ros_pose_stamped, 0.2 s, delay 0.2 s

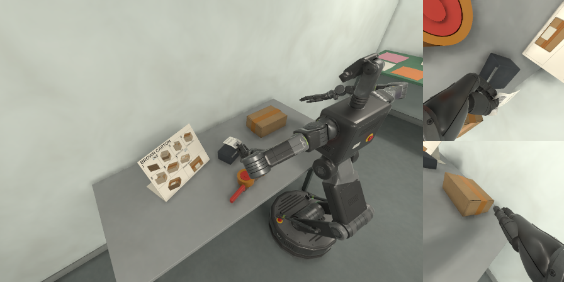R 429 -355 930, 15 26 -95, 82 50 26, 29, tips 55 104 74, 27 143 96, 4 153 102, -18 145 97, -41 125 83. L 393 382 945, 99 -6 12, -12 -3 99, 0, tips 15 -43 123, 21 -53 125, 4 -54 125, -12 -49 121, -27 -52 109. Base. Camera -394 950 1876, 67 -32 -67, -50 -86 -8
right_pose: {position: {x: 0.4291, y: -0.3552, z: 0.9297}, orientation: {x: 0.475, y: 0.867, z: 0.151, w: 0.002}}
right_gripper: {position: 0.0289}
right_thumb: {thumb_x: 0.0553, thumb_y: 0.1041, thumb_z: 0.0743}
right_index: {index_x: 0.0268, index_y: 0.1430, index_z: 0.0964}
right_middle: {middle_x: 0.0040, middle_y: 0.1530, middle_z: 0.1025}
right_ring: {ring_x: -0.0177, ring_y: 0.1451, ring_z: 0.0974}
right_little: {little_x: -0.0405, little_y: 0.1252, little_z: 0.0825}
left_pose: {position: {x: 0.3926, y: 0.3821, z: 0.9454}, orientation: {x: 0.492, y: 0.447, z: 0.524, w: 0.532}}
left_gripper: {position: 0.0000}
left_thumb: {thumb_x: 0.0151, thumb_y: -0.0431, thumb_z: 0.1235}
left_index: {index_x: 0.0209, index_y: -0.0533, index_z: 0.1250}
left_middle: {middle_x: 0.0037, middle_y: -0.0536, middle_z: 0.1246}
left_ring: {ring_x: -0.0122, ring_y: -0.0491, ring_z: 0.1215}
left_little: {little_x: -0.0273, little_y: -0.0518, little_z: 0.1095}
base: {forward: 0.0000, left: 0.0000, turn_left: 0.000}

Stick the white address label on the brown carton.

right_pose: {position: {x: 0.4291, y: -0.3552, z: 0.9297}, orientation: {x: 0.475, y: 0.867, z: 0.150, w: 0.003}}
right_gripper: {position: 0.0287}
right_thumb: {thumb_x: 0.0552, thumb_y: 0.1039, thumb_z: 0.0743}
right_index: {index_x: 0.0267, index_y: 0.1431, index_z: 0.0963}
right_middle: {middle_x: 0.0040, middle_y: 0.1532, middle_z: 0.1023}
right_ring: {ring_x: -0.0177, ring_y: 0.1442, ring_z: 0.0981}
right_little: {little_x: -0.0406, little_y: 0.1253, little_z: 0.0825}
left_pose: {position: {x: 0.3936, y: 0.3802, z: 0.9545}, orientation: {x: 0.491, y: 0.430, z: 0.529, w: 0.542}}
left_thumb: {thumb_x: 0.0171, thumb_y: -0.0602, thumb_z: 0.1164}
left_index: {index_x: 0.0200, index_y: -0.0424, index_z: 0.1200}
left_middle: {middle_x: 0.0042, middle_y: -0.0490, middle_z: 0.1218}
left_ring: {ring_x: -0.0119, ring_y: -0.0477, ring_z: 0.1208}
left_little: {little_x: -0.0270, little_y: -0.0525, little_z: 0.1095}
